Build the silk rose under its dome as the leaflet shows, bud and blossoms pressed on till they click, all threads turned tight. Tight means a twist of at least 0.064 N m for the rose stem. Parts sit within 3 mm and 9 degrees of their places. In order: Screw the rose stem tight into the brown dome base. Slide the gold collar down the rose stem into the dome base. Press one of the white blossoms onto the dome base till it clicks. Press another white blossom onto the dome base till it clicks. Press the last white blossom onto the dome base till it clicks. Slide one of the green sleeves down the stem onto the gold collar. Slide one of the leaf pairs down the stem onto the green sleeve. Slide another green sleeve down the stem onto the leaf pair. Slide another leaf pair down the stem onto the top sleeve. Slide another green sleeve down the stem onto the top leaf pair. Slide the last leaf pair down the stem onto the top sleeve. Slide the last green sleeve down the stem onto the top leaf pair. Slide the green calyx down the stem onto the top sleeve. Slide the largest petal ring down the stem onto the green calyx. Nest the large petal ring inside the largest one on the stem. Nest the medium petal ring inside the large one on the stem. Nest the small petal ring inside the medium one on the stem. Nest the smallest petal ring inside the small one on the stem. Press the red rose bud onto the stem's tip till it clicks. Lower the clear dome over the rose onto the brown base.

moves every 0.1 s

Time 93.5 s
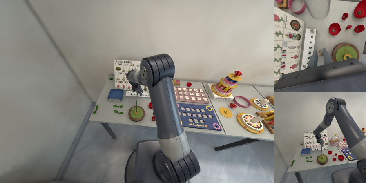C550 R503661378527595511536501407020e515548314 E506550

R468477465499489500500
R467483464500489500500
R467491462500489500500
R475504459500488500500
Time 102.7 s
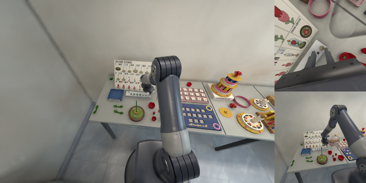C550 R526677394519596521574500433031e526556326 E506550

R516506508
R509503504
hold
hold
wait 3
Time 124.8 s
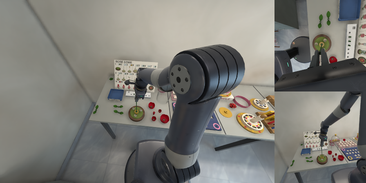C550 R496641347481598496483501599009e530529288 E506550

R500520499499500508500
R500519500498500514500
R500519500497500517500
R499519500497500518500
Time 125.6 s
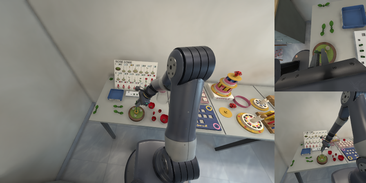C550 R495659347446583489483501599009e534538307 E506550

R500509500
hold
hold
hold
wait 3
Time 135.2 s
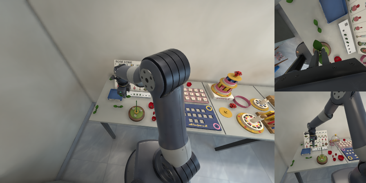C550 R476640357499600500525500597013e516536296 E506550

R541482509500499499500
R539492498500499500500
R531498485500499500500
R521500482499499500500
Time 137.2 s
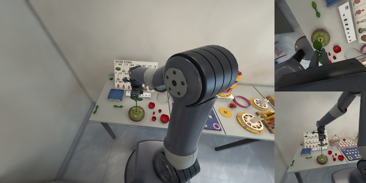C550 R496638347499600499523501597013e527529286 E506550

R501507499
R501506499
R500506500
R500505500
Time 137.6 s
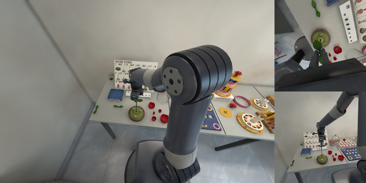C550 R496641347499600499523501597013e526530288 E506550

R501503499
hold
hold
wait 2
R501506500501500502500
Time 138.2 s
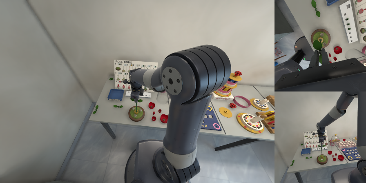C550 R496642347499600499523501597013e526530288 E506550

R500512500501500505500
R500509499502500511500
R500503499504500516500
R500499500505501517500
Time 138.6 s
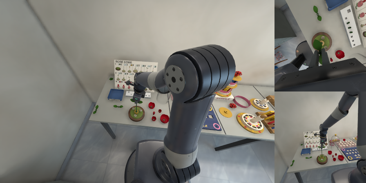C550 R496646347484599502523502597013e529529288 E506550

R500499500505501517500
R500499500505500518500
R500499500504500518500
R500499500504500517500
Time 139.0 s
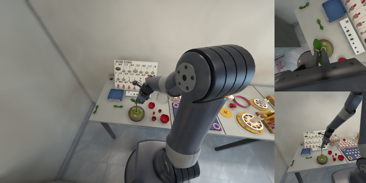C550 R496645347462592508523501597013e534528287 E506550

R499499500505500517500
R499500500505500518500
R500500500504500516500
R500500500501500505500
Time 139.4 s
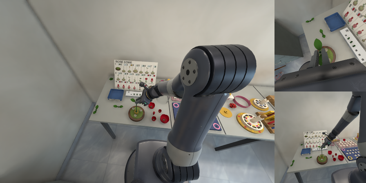C550 R496645347437577514523501597013e538530291 E506550

R500502500499500495500
R500506500498500492500
R500508500498500494500
R500506500
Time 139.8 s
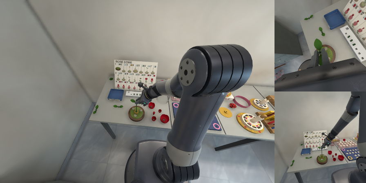C550 R496647348443581512523501597013e536530292 E506550

hold
hold
hold
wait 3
R500507500
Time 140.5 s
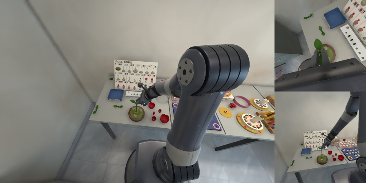C550 R496648348444582512523502597013e536530292 E506550

R501515500
R501518500
R500518500
R500519500
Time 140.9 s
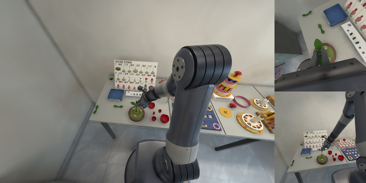C550 R496656347444582512523502597013e535533299 E506550

R501519500
R501519500
R501519500
R501519500
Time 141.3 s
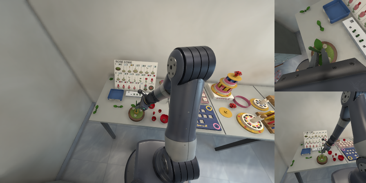C550 R496665347444582512523502597013e534538306 E506550

R501518500
R501518500
R501518500
R501515500
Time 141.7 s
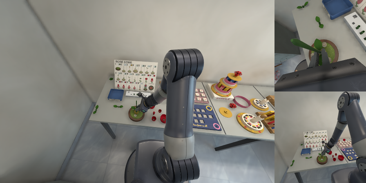C550 R496673347444582512523502597013e533543314 E506550

R501512500
hold
R501501500
hold
hold
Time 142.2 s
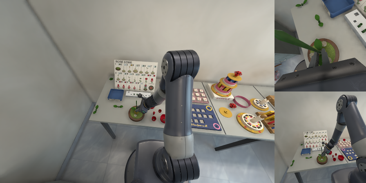C550 R496675347444582512523502597013e533545317 E506550

R501500500501500500512
hold
hold
hold
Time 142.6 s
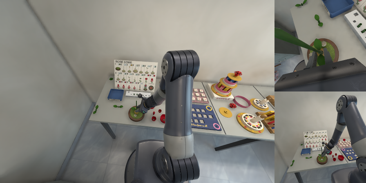C550 R496675347444582512523501597025e533545317 E506550

hold
hold
R506490498
R513481497
R518476496500499499500
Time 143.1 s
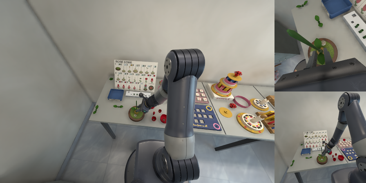C550 R499671347444582512523501597025e535542313 E506550

R520477499500498498497
R522486512500494496500
R522498525499489493500
R511506534499486492500
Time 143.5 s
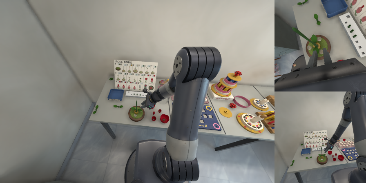C550 R508665352448585507514500599022e539539310 E506550

R497509537500486491500
R486510537501486491500
R480511537501485491500
R478511538501485491500
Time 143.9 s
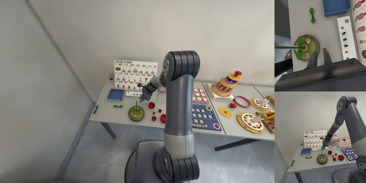C550 R504669367458591498494499600022e533548320 E506550

R479511538502486491500
R478511539502486491500
R478510537502486492500
R481508533503488493500
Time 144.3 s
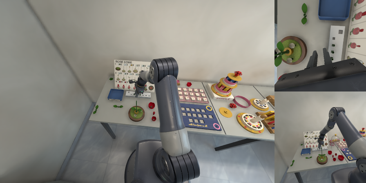C550 R493675385474596492470500595022e524561329 E506550

R484507528503490494500
R488505520502493496500
R492503514501495497500
hold
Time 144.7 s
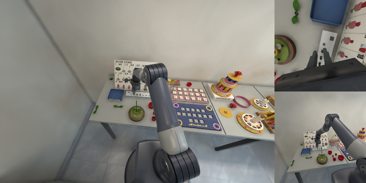C550 R487678395482598491458500591022e518570334 E506550

R500499501501499500500
hold
hold
hold
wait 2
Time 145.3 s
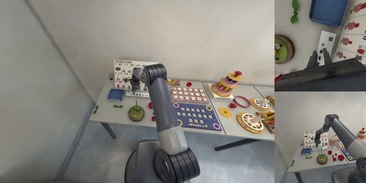C550 R487678396482598492458500591022e518570334 E506550

R504507500
R507515501
R506517501
R504515500
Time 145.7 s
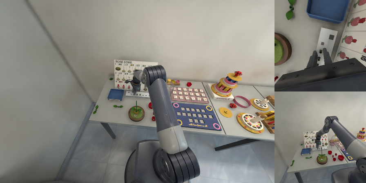C550 R488684396482598492458500591022e518574336 E506550

R502513500500500500500
R501510500
R501505499
hold
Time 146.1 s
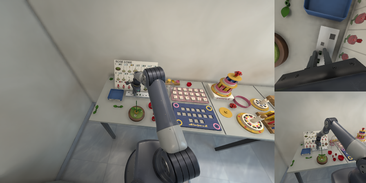C550 R489688396482598492458500591022e518577338 E506550

hold
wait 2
R500499499500500500497
R500499499500500500496
hold
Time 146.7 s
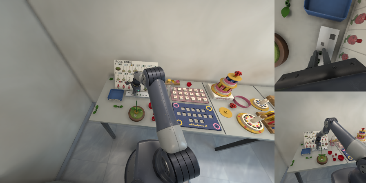C550 R489688396482598492458500591018e518577338 E506550

R501499499500500500497
hold
R501499499500500500497
hold
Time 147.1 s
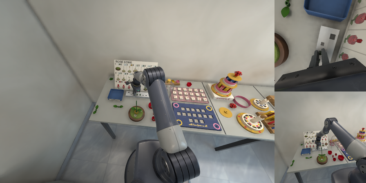C550 R489688396482598491458500591012e518577338 E506550

R501499499500500500497
hold
hold
hold
hold
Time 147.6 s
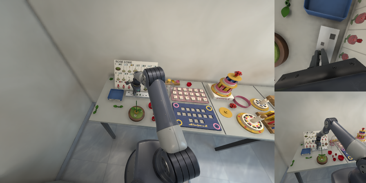C550 R489688396482598491458501591009e518577338 E506550

R501488499500500501496
R500476500
R497465503501498500500
R493459504500494500509
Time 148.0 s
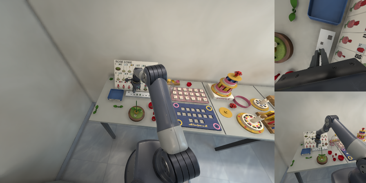C550 R488677397482598491456500590009e519572335 E506550

R492454499500491500500
R493451490500490500500
R498454476500490500509
R502459466500489500500
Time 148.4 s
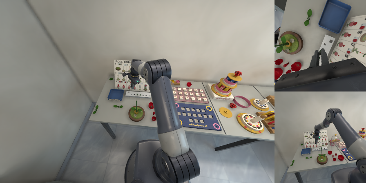C550 R486657391484598489442500582010e519561328 E506550

R506465459500489500500
R507469457499490500500
R509472454499490500500
R511474452500490500500
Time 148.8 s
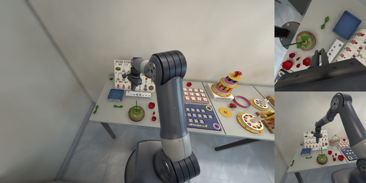C550 R489644372485598487430499572010e522545313 E506550

R512477451500490499500
R512479452499490499500
R511482457499491500500
R510485463499493500500
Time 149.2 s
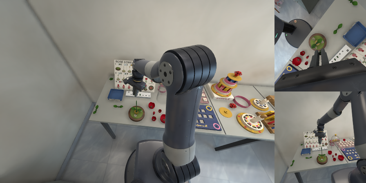C550 R494635353488598485421500561010e526533296 E506550

R508488472499495500500
R505492482500496500500
R503496491
R502499497
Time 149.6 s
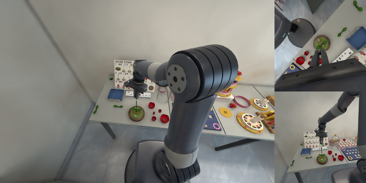C550 R496632347489598484418500558010e529529289 E506550

hold
hold
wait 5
R501504500
R501508500500500499500
